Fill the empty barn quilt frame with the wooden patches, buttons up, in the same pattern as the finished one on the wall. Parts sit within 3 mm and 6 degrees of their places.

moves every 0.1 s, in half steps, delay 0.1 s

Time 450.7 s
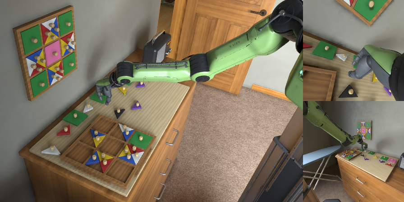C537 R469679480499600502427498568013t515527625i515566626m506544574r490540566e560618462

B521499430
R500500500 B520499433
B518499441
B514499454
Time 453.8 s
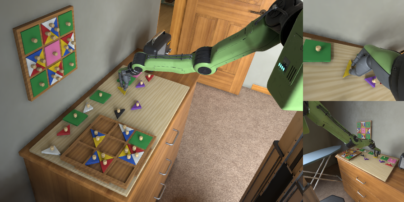C537 R486689519500600500445500584002t515534626i516560626m506544574r490540566e567618476

R500498500m500500498r500500498
R500488500
R503472500503502500500m500500498
R510450496506502500500
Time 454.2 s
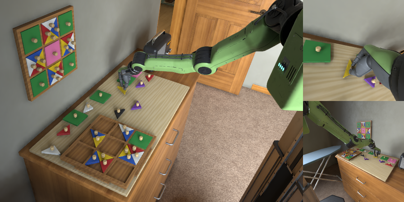C537 R486687520500600501445499584003t515534625i516560626m506544572r490540564e569618477

R524436490508502500500
R552452476508500500500
R579476461507498501500
R597494447504496501500
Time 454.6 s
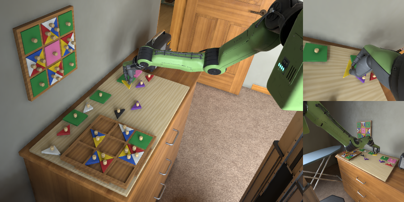C537 R494678517500600506446495584003t515534625i516560626m506544572r490540564e578620481

R599498438501494501500
R595502434499494501500
R590504434496492499500
R575506443496494499500
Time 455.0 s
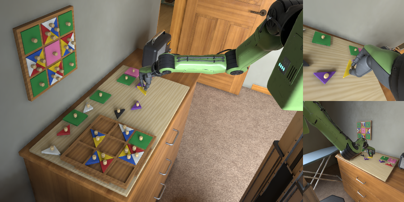C537 R513677505498600507443493582003t515534625i516560626m506544572r490540564e601622487

R560506452496494499500
R541506465496496499500
R526504478
R510502487497500500500
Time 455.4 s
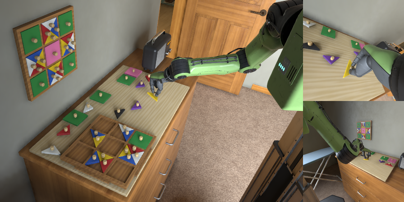C537 R525677496499600504439496579003t515534625i516560626m506544572r490540564e613620489

R503502494
hold
hold
B500500501
B500500508
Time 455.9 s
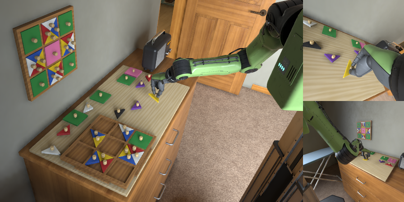C537 R526677495498600503440496580003t515534625i516560626m506544572r490540564e614619489

B500500521
R499500499 B500500538
R497500497 B500500552
B500500564
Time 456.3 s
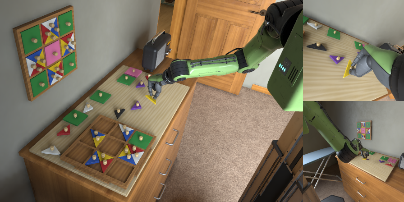C537 R521677490498600503436496576003t515534625i516560626m506544572r490540564e609620488

R497498497 B500500571
B500500576
B500500576
B500500574
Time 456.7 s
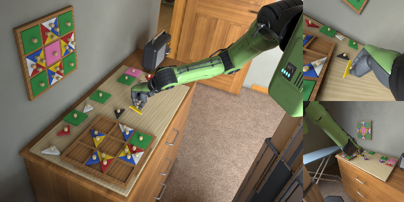C537 R501677464498600503420496560003t515534625i516560626m506544572r490540564e586620481

B500500567
B500500558
B500500545
R501500501 B500500531
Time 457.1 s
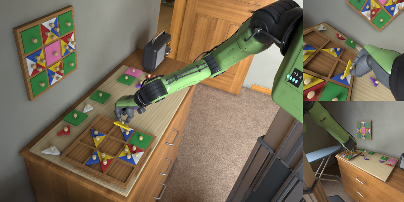C537 R491677442497600502411496546003t515534625i516560626m506544572r490540564e574620474

B500500515
R501500504
hold
R501500501
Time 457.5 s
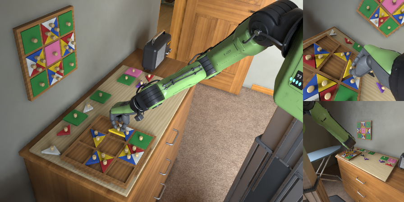C537 R489677434497600502409496541003t515534625i516560626m506544572r490540564e569620471

hold
hold
R501500504500502500500
R503502509500506500500
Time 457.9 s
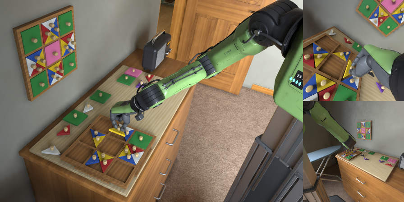C537 R489677435497600502409496541003t515534625i516560626m506544572r490540564e570620472

R504510513497508500500
R507516513497508500500
R504516510499504499500
R501512504
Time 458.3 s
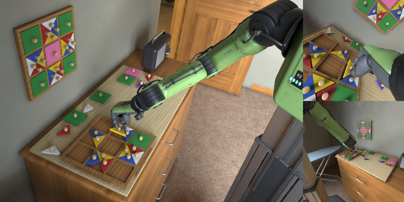C537 R490679437497600501411497545003t515534625i516560626m506544572r490540564e570619472

R500508500
hold
hold
hold
